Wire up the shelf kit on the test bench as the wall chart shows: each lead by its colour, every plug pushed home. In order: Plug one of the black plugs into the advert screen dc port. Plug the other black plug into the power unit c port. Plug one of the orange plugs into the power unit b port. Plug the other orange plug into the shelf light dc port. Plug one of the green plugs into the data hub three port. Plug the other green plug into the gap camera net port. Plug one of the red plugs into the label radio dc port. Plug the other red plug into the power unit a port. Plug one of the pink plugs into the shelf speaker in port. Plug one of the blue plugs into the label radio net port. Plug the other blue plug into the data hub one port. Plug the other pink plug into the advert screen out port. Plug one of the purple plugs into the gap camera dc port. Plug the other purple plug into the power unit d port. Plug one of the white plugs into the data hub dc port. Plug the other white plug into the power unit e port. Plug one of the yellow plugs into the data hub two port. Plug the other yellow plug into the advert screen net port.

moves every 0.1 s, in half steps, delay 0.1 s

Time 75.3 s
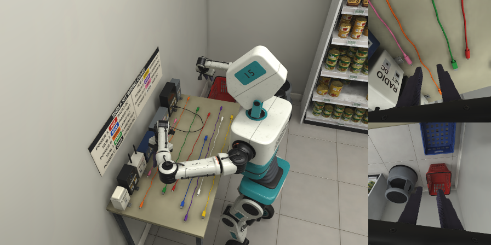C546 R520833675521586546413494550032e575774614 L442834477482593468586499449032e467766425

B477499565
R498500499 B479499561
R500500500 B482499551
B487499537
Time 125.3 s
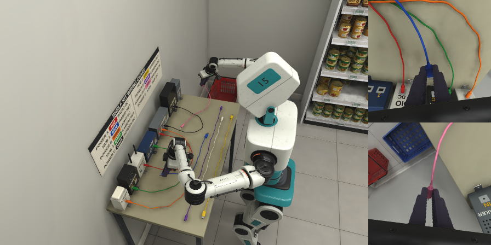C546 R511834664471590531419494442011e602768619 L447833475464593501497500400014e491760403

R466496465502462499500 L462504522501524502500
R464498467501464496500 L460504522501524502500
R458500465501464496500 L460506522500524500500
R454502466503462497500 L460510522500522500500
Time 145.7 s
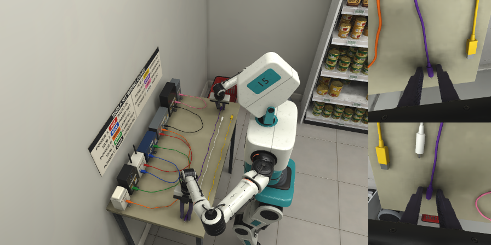C546 R542854620511593534405500531029e604769619 L476853420489593466595500468029e507769374

hold
hold
hold
hold
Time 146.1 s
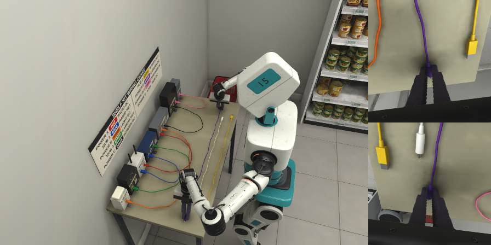C546 R543854620511593534405500531011e604769619 L476853420489593466595500468011e507769374

hold
R500486500500498500500 L500488500500502500500
R498472499500496500500 L498474501500504500500
R493456496500490500500 L495456503500512500500e508480494
R489444495500482500500 L491442504500522500500
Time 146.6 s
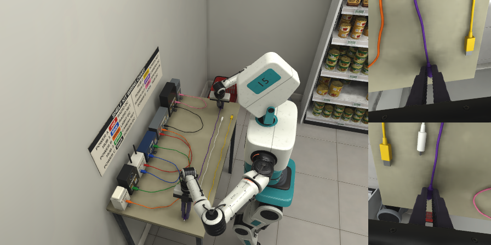C546 R542849620510594534404500529011e605769619 L476850420488593466594500466011e508769374

R481440493500474500500 L482440505500530500500
R472444490500470500500 L475444507500534500500
R460452488500470500500 L462452508500536500500
R450462486500468500500 L453462511498538499500
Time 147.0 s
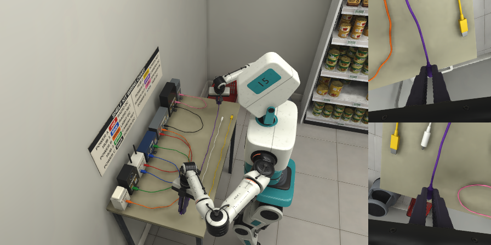C546 R536836618502594535400500506011e605766619 L470836421479593471581500442011e511764371

R443470482502466501500 L449472519498538499500
R438480476502466501500 L450478529499538502500
R434486469500464500500 L455486539501536502500
R432494462500464500500e452486494 L460494547502536501500e482488520
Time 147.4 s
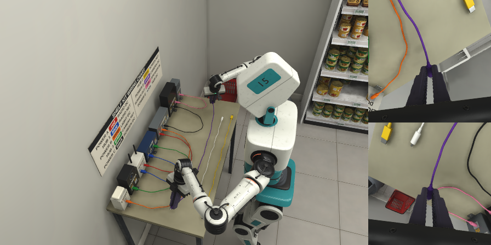C546 R523831612493593535402500480011e596764619 L460831427472593478562500422011e509762373

R430498461500464500500e454486495 L462498554500538500500
R430498461499462502500e451488490 L462498554500538500500
R431498459499462502500e457496492 L464498554500536500500
R431496459499462502500e457498490 L464498554502536501500
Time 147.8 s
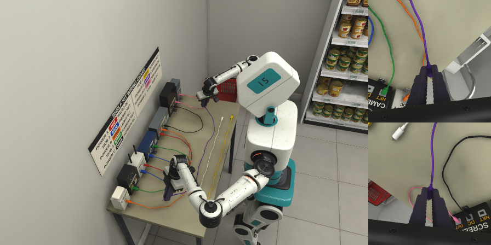C546 R508830603483593532411500454011e585762617 L451831439467593486538500407011e504760380

R431498459500462500500e454494487 L463498556501538502500
R431500459500462500500 L464500554499538502500
R429500459499462502500 L462500552500536500500
R430504461499462502500 L463504550502536501500
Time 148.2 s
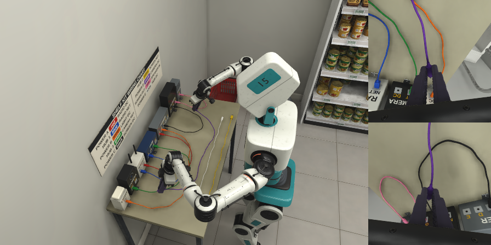C546 R492830594475593526428500430011e574761613 L443830451464593496511500401011e499760386

R432508462499462502500 L461508547502534501500
R432512462500462500500 L460512545500534500500
R430512461500462500500 L458512544500534500500
R429516463499464502500 L457514542501534502500
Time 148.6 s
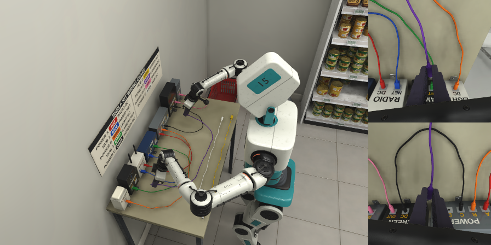C546 R477832586469593518451500413011e564763609 L434833461465594505485500401011e495762392

R429524473499470502500e454510472 L454524539501528502500e484506533
R429534486499476502500e453514470 L448534537500520500500e481512544
R433544502499486502500 L443542532500512500500e480526548
R442548513499494502500 L445546524e482526549
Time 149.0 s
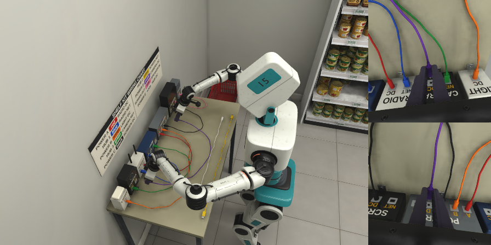C546 R462840582466593511468499405011e554766602 L423840468467594511469500405011e491765402

R459536511 L461536514501502502500
R477520508 L477520508
R491506504 L491508502
R499502502
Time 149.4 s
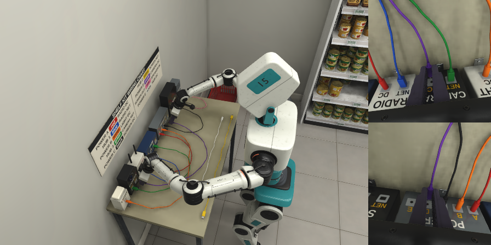C546 R456845584465593511468499405011e550770598 L417845471466593512468501405011e489768407

hold
hold
R493500504501500498500 L491498504498500499500
R486500506 L484498506
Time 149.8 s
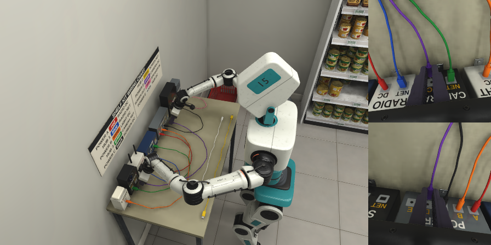C546 R455845584466593511468500405011e549770598 L417845471466593512468500405011e489768408

R484500506 L483500508
R484500504 L486500504
R484500506 L486500504
R484500506 L484500506
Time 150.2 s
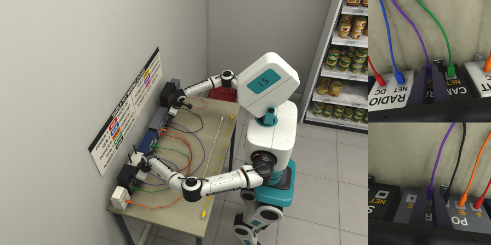C546 R452845585466594511468500405011e547771595 L414845472466594511468500405011e488769411

R483500508 L481500507
R476500510501502502500 L477500508
R472500511 L472500511
R469500512 L468500511
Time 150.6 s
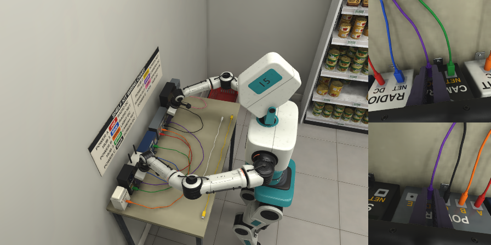C546 R451845586469594511468500405011e544772592 L413845472469594511468500405011e488770415

R469500512 L468500511
R479500508 L477500508
R488500505 L486500504
R497500503 L496500501
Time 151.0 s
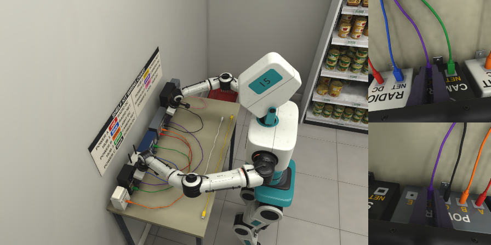C546 R450845586468594511468500405011e544772592 L412845472468594510468500405011e487770416

R499500502 L498500501
L498500501
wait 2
R499500502500500500516 L498500501499500502516
hold
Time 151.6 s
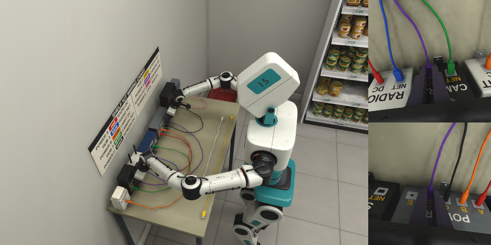C546 R450845586466593511468500405011e545772594 L412845472467594511468500405011e488770414

hold
hold
hold
hold
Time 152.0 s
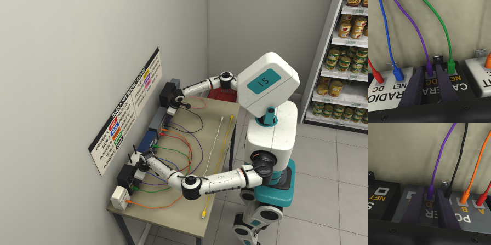C546 R450845586466593511468500405027e546772594 L411845473466593511468499405027e488770414

R502490499 L502492499
R509474496 L507480496
R521454498500508500500 L518460495500496500500
R535438500500518500500e523456521 L529444492502488501500e506464473
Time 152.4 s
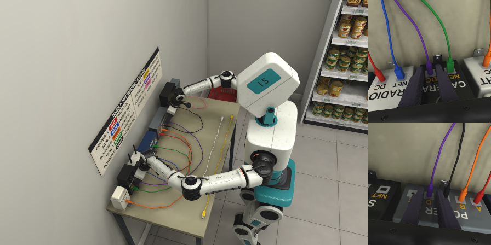C546 R452840586467593512466500406027e547769596 L413841472466593511469499405027e488768411

R548440501500526500505 L540440491501480502505e509458469
R557456504500532500500 L549452489499472502500
R567476507500536500500 L557470489499468502500
R574492509500538500500 L566488488499466502500
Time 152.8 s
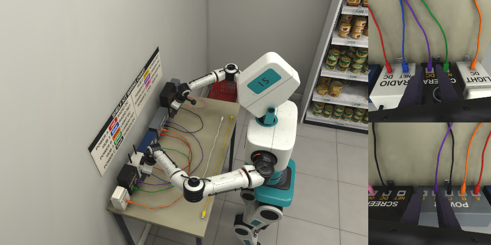C546 R464830587469593520445500416028e554761602 L424830470462592504488499401032e490760405

R579498508501538498500 L573498486500466500500
R581500509501538498500 L575500486502466501500e506488485
R581500509498538499500 L573500486499466502500e505488491
R580502511498538499500 L573500486499466502500e504490495
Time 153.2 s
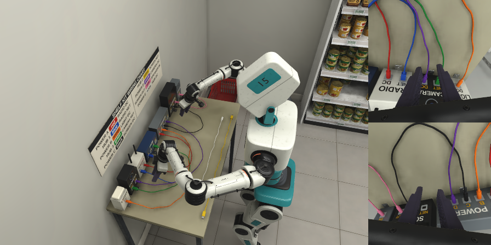C546 R482829588476593528424499435032e563760608 L440830467460592495513500401032e492758401

R580502511501538498500 L575502486499466502500e502490501
R579502508501538498500 L573500486499466502500
R579500508501538498500e533494516 L573500486500466500500
R581500509499538498500e532494513 L575500486498466499500
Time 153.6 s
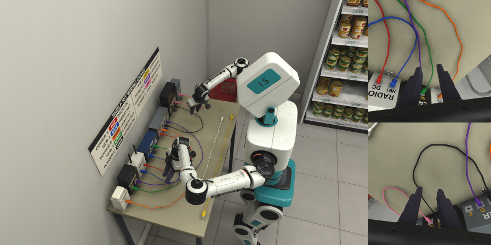C546 R499830591485593533409500459032e571760612 L456830464461591485538500407032e492756401

R581500509498538499500e537496515 L575500486498466501500
R581502509500538500500 L574500488498466501500
R581500509501538498500 L573500486499466502500
R579500508501538498500 L573502486499466502500
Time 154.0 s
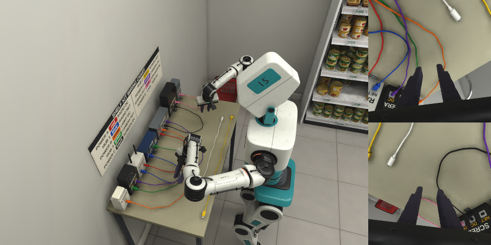C546 R517830593494593536401499487032e579760615 L472830461465590474560500420032e491756404

R579502508501538498500 L573504486498466501500
R579506508499538498500 L572506487498466499500e494496529
R573514508500538500500 L566516488498468499500e496482534
R564528508500536500500 L557528489498468501500e494492536
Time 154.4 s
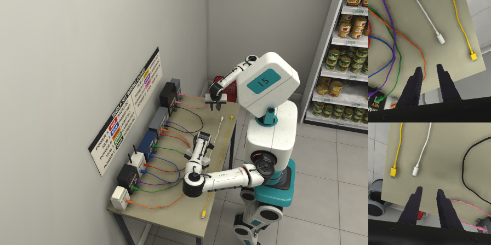C546 R534831595505593536401499516032e588762618 L487831458471589465578500437032e490754410

R550534506501530498500 L544530492498474501500e492510527
R532528503501520498500 L528524496498482499500e494512519
R516516501500510500500 L514516496501490498500
R506506500500504500500 L505506497
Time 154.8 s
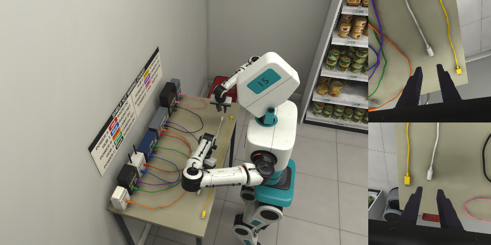C546 R542837596511593535405499531032e593764618 L494837457476589460586500449032e489756415

L502500501500500500500
hold
hold
R497534497498500499497 L499534496500498500497
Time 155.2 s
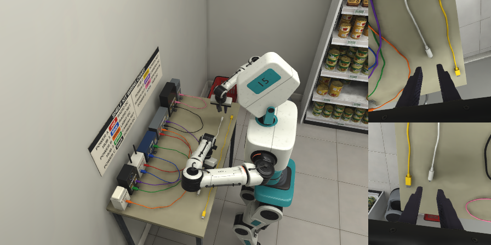C546 R542837596511593535405500532032e592765618 L495837457476589460586500449032e488756415

R496566493 L500566494
R497562495 L501562496
R499540498 L500540500502500499500e498538493
R501528498e498502499 L502528501e499538489
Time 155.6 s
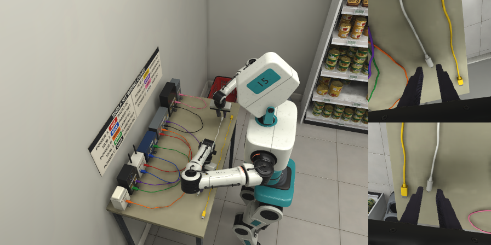C546 R541849595512593534405500532029e589769618 L495848456477589460586499450029e487764415

R501524498 L501524498e500530494
R500520500 L500520500e499520502
R500516500 L500516500e502516501
R500508500 L500510500
